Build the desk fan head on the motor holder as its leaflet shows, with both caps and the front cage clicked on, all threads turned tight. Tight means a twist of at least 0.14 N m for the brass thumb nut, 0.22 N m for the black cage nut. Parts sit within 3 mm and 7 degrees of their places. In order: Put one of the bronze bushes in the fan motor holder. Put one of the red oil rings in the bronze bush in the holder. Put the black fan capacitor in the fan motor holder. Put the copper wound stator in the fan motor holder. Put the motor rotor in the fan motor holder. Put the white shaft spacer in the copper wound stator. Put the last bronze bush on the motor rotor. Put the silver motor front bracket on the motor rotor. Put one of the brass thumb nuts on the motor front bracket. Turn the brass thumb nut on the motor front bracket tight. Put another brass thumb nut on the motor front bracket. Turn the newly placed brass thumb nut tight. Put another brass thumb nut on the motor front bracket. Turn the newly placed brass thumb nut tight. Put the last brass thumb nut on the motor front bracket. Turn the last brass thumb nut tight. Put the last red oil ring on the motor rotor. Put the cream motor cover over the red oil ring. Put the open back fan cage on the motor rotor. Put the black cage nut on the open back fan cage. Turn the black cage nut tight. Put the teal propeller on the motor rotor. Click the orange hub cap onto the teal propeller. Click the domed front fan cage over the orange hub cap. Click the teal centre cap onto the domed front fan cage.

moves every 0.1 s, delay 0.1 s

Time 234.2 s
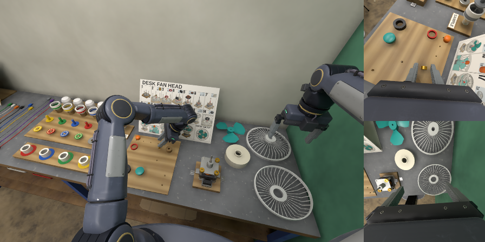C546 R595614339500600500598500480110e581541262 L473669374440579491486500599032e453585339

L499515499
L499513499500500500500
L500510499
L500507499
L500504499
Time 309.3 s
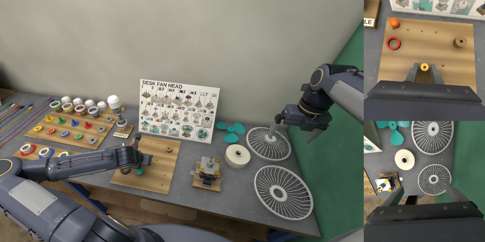C546 R595613339500600500598500480110e582541263 L458678357510586550598500480033e382608298

L501499501505500499500
hold
hold
L500499499
L500499499500500500468
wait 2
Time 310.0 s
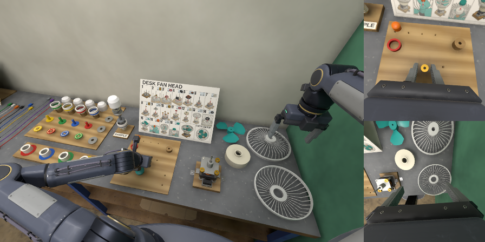C546 R595613339500600500598500480110e582541263 L458678357512582556598500480033e381611296

hold
hold
hold
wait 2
L500498499493500502500
L500496499486500503500
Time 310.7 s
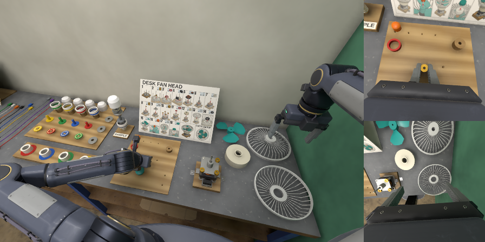C546 R595613339500600500598500480110e582541263 L458678357512582556598500480018e381611296

L500494500482500504500
L500495500482500504500e513482518
L501496499483500504500e513491519
L501497498483500503500
L500497499482500504500
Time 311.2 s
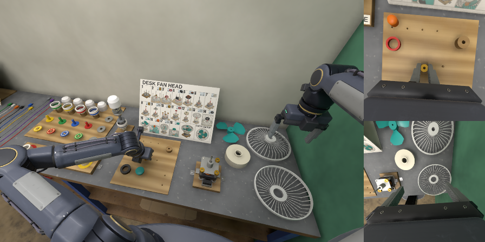C546 R595613339500600500598500480110e582541263 L458676358506595530598500480018e388601305

L500497499482500504500
L501498499482500504500
L500499499483500504500e515507521
L500499499483500504500
L500499499483500504500
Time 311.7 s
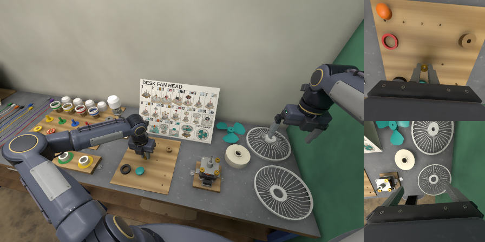C546 R595613339500600500598500480110e582541263 L458675357500600497598500480018e396600315

L500499499483500504500
L500500499483500504500
L500500498483500504500e519514520
L500500498483500504500
L500501498482500504500e523509519
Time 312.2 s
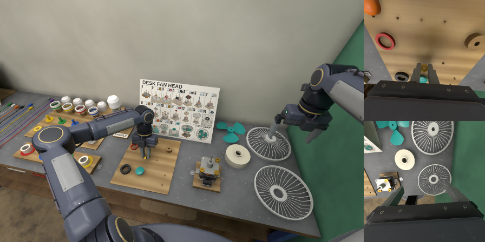C546 R595613339500600500598500480110e582541262 L458675357493594466598500480018e405605326

L501502499483500504500e527502519
L501503499483500504500e528503518
L500503499484500504500e527504516
L500502499491500502500e518500510
L500502499497500501500
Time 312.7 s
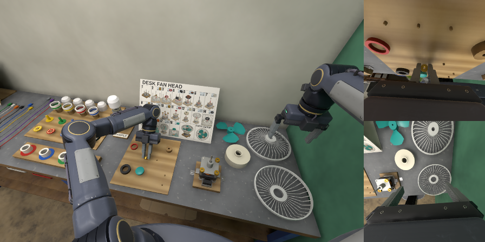C546 R595613339500600500598500480110e582541262 L458676357487577438598500480018e418608335

hold
L499501499500500500515
hold
hold
hold
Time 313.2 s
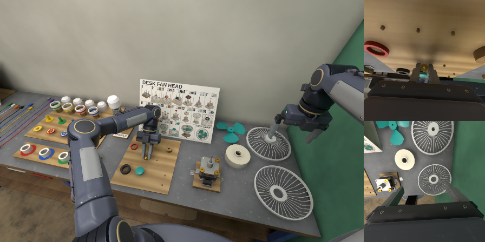C546 R595613339500600500598500480110e582541262 L458677357487575436598500480028e420608336

hold
hold
L501498499508500498500e495482494
L501498499515500497500e489468487
L500497499518500496500
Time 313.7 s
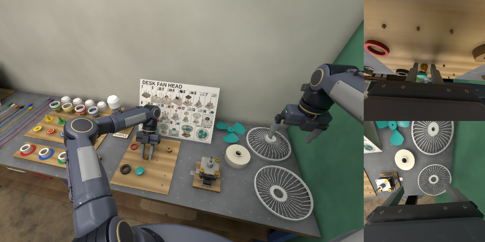C546 R595613339500600500598500480110e582541262 L458677357488580441598500480033e419605335

L500498500518500496500
L499499500518500496500
L500499500519500496500
L500499500519500496500
L500498499518500496500e483485479
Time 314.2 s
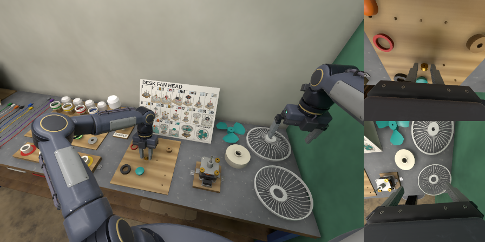C546 R595613339500600500598500480110e582541262 L458677357494596472598500479033e410591325

L500499500518500495500
L500499500518500496500
L500499499518500496500
L500499499518500496500
L500500499518499496500
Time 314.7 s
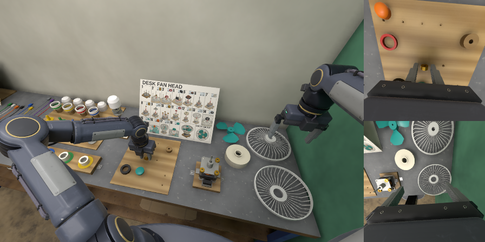C546 R595614339500600500598500480110e582541263 L458677357501600505598500480033e403582314

L500500500518500496500e493489482
L500500500519500496500
L500500500519500496500
L500500499518500496500e490502489
L500501498518500496500
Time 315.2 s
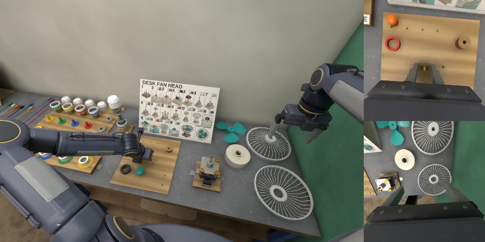C546 R595613339500600500598500480110e582541263 L458677358507592537598500480033e400576305

L501501499518500496500e475530491
L501500500518500496500
L500498501512500497500
hold
L501499500
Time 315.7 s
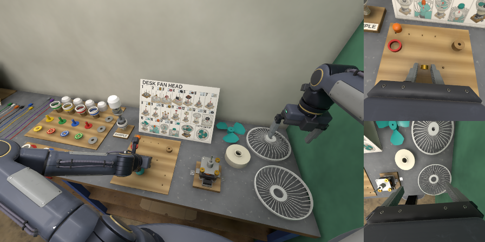C546 R595613339500600500598500480110e582541263 L458677358513579560598499480033e389589300

hold
hold
hold
L500499499500500500468
hold
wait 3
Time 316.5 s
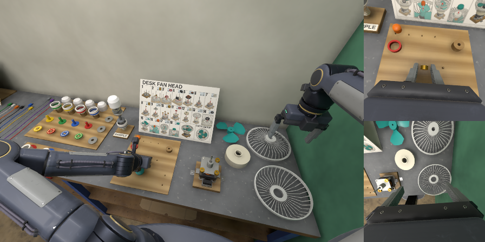C546 R595613339500600500598500480110e582541263 L458677358513579560598499480025e389589300

hold
hold
hold
L500498499493500502500
L499496498486500504500
L500495499484500504500
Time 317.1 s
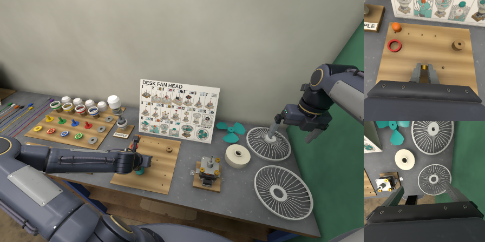C546 R595613339500600500598500480110e582541263 L458677358511583554598500480018e391586301

L500495499484500504500
L500496499483500504500
L500497499483500503500
L500498498483500503500
L501498498482500503500
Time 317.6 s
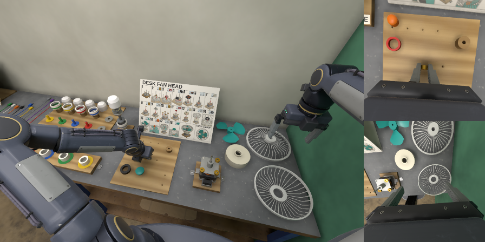C546 R595613339500600500598500480110e582541263 L458675358505596527598500480018e402573305

L501499498482500504500
L501500498483500504500
L500500498483500504500
L500500498483500503500e507518520
L500500498483500503500
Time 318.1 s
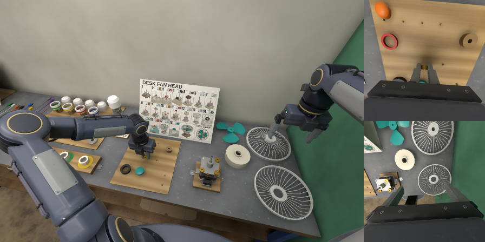C546 R595613339500600500598500480110e582541263 L458675357499600495598500479018e406579314

L500501498483500504500
L500502499484500504500
L500502499484500504500
L499502498483500504500
L500503498484500504500e514522519
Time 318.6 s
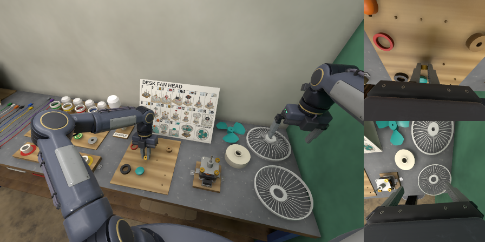C546 R595613339500600500598500480110e582541262 L458676357493593465598500480018e412588325

L500503498491500502500
L500502499497500501500
L500501499
L500500499500500500515
hold
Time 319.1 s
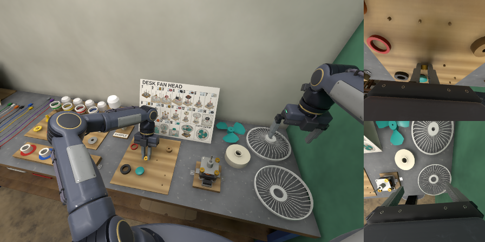C546 R595613339500600500598500480110e582541262 L458678357490588454598500480018e416594330

hold
hold
hold
hold
L500499500507500499500
L500499500514500497500
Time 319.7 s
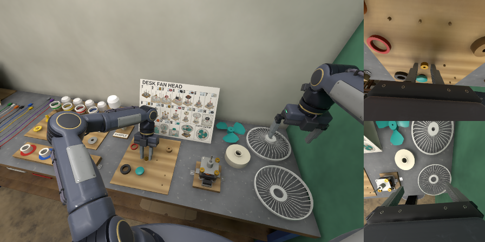C546 R595613339500600500598500480110e582541262 L458678357491588454598500480033e416594330

L500498499517500496500
L500499500517500497500
L500500500516500497500e486486482
L501500500516500496500
L500501500516500496500
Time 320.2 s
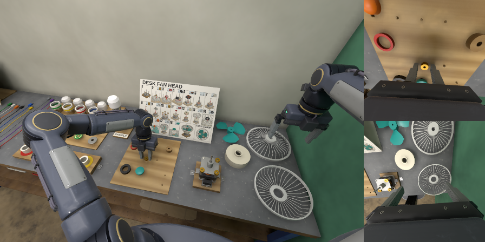C546 R595613339500600500598500480110e582541262 L458678357495598480598500480033e409585321

L500501500515500497500
L500500499510500498500
hold
hold
hold
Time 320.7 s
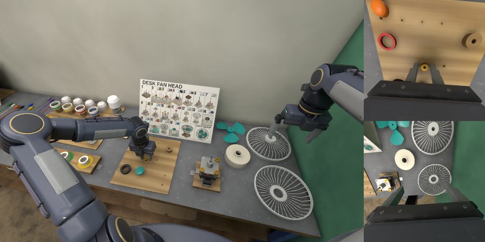C546 R595613339500600500598500480110e582541263 L458678357500600500598500480033e406580315

L500499499500500500468
hold
hold
hold
hold
hold
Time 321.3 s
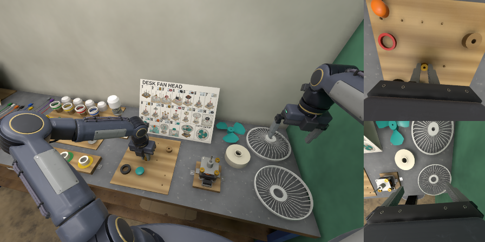C546 R595613339500600500598500480110e582541263 L458678357500600500598500480018e405580315

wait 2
L501488499500497500500
L501475499500494500500e500488491
L503464499500489500500
L505459498500484500500
L510458497500482500500
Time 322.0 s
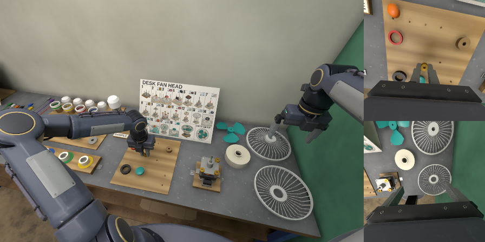C546 R595613339500600500598500480110e582541263 L459667357500600500600500492018e406575311

L514458497500481500500e511479488
L519462496500482500500e512484493
L525465495500481500500
L530471493499481500500
L536476493500481500500
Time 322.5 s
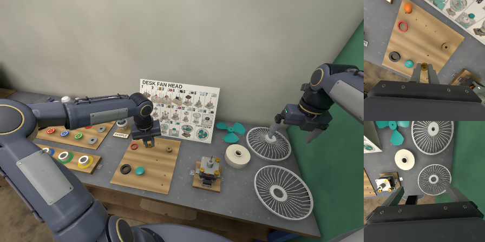C546 R595613339500600500598500480110e582541263 L469647355500600500596500526018e413563306

L539483493500482500500
L540489492500482499500e521498515
L542493491500481499500e522501518
L542497491500482500500e525502518
L542499492500482500500e528502518
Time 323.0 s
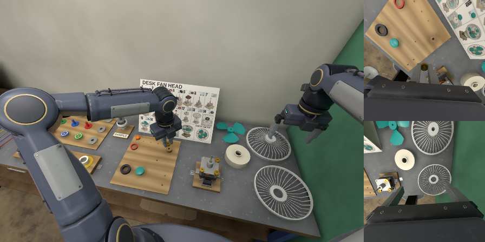C546 R595613339500600500598500480110e582541263 L490640352500600500582500557018e424560312

L544499492500481499500e530502517
L542500491501481499500e530503516
L542502491501481500500
L543504491500481500500
L540507492500482499500
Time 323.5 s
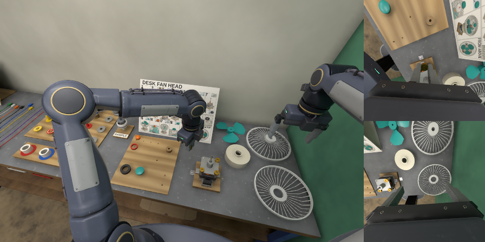C546 R595613339500600500598500480110e581541262 L513641348499600500557500582018e441561321

L533511493501484499500
L525514495501487500500
L513519497500492500500e514510510
L505523498e506512510
L499519499
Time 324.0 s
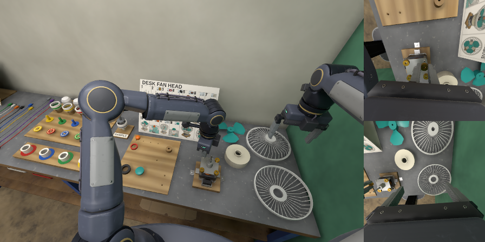C546 R595613339500600500598500480110e581541262 L527649346500600500537500593018e455564326

L499511500
L499504499
hold
L499499499
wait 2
L499500500
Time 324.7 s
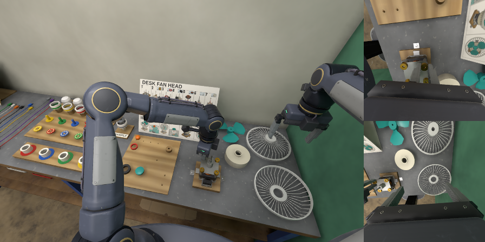C546 R595613339500600500598500480110e581541262 L527653345500600500537500593018e456566328

hold
L499502500
L499504500
L499505499
L499505499
hold
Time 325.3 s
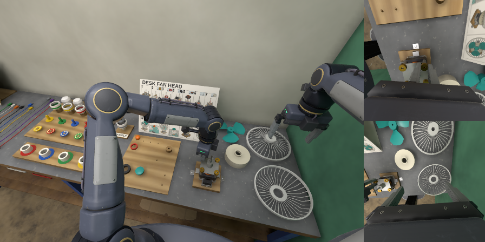C546 R595613339500600500598500480110e581541262 L526655346500600500537500593018e456567328

hold
L499500499500523500500
L499500499500546500500e494512510
L499500499500556500500
L499500499500557500500e493516511
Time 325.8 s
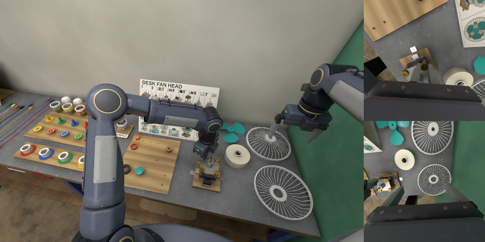C546 R595614339500600500598500480110e581541262 L526656346500600500572500569018e455570330

L499500499500557500500
L499500499500558500500e494517510
L499500499500556500500
L499500499500557500500
L499500499500557500500e496516508
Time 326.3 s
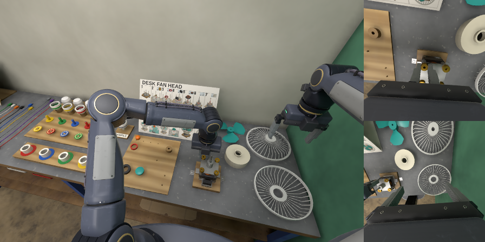C546 R595614339500600500598500480110e581541262 L526656346500600500596500473018e451577335

L499500499500558500500
L499500499500556500500e497517508
L499500499500557500500
L499500499500556500500e498515507
L499500499500556500500
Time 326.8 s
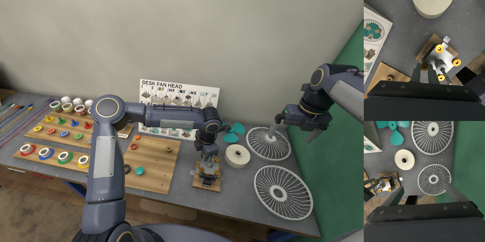C546 R595613339500600500598500480110e581541262 L526656346500600500525500403018e449585338

L499500499500558500500e499515506
L499500499500557500500
L499500499500556500500e499514505
L499500499500557500500
L499500499500557500500e500513504
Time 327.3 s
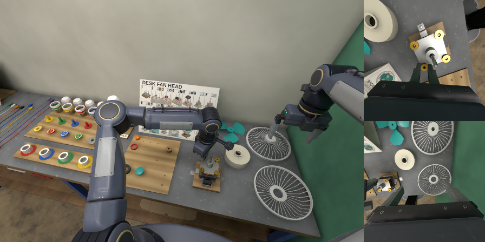C546 R595614339500600500598500480110e581541262 L526656346500600500428500430018e448592341

L499500499500556500500
L499500499500556500500e500513504
L499500499500556500500
L499500499500557500500e501512503
L499500499500558500500
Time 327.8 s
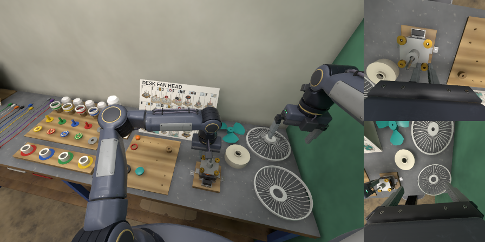C546 R595614339500600500598500480110e581541262 L526656346500600500404500527018e448598343

L499500499500557500500e501512503
L499500499500553500510
L499500499500533500507
hold
hold
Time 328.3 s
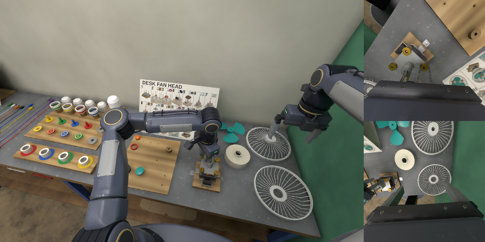C546 R595614339500600500598500480110e581541262 L526656346500600500454500589028e448602344

L500499500500496500500
L500499499500477500500e501500500
L500499499500456500500
L499499499500445500500e499492498
L499499499500444500500
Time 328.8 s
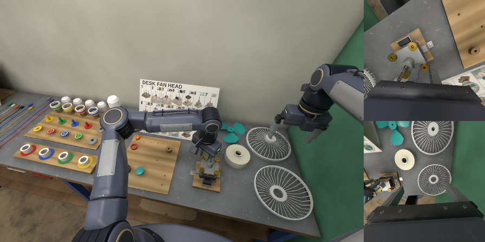C546 R595613339500600500598500480110e581541262 L526656346500600500422500562025e448601344

L500499499500442500500e500492498
L500499499501442500500
L500499499501443500500e500490497
L499499499500444500500
L499499499500444500500e500490497
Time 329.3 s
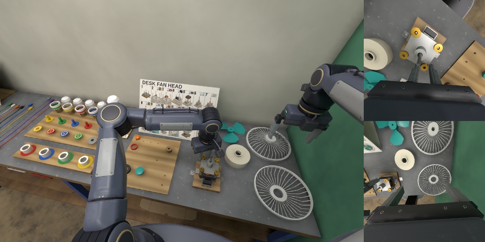C546 R595613339500600500598500480110e581541262 L526656346500600500407500463025e448595342

L499499500500443500500
L500500499500443500500e501490497
L500499499500444500500
L500499499500444500500e502490496
L499499499500444500500
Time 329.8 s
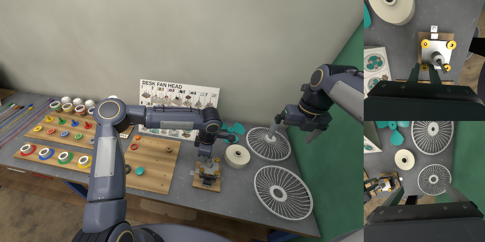C546 R595614339500600500598500480110e581541262 L526656346500600500485500401025e449589340

L499500499500443500500
L499499499500444500500e502488495
L499499499500444500500
L500499500500444500500e503488494
L500499499500443500500
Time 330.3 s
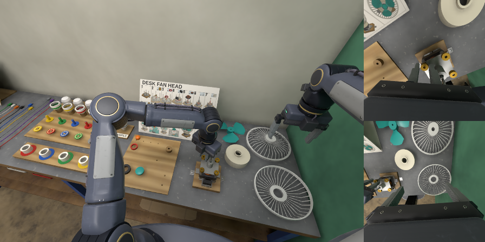C546 R595613339500600500598500480110e581541262 L526656346500600500578500438025e450582337

L500499499500443500500e504487493
L499499499500443500500
L499499499500443500500e504487493
L499499499501443500500
L499499499500444500500e505488492
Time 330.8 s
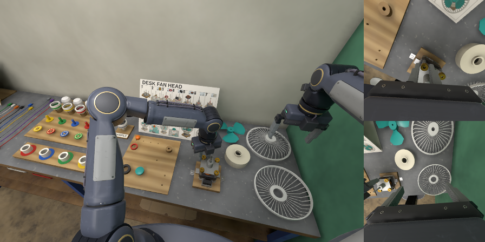C546 R595613339500600500598500480110e581541262 L526656346500600500593500536025e453574333

L500499499500443500500
L500499500500446500500e506489492
L500499499501466500500
L499500499501487499500
L499499499500498500500
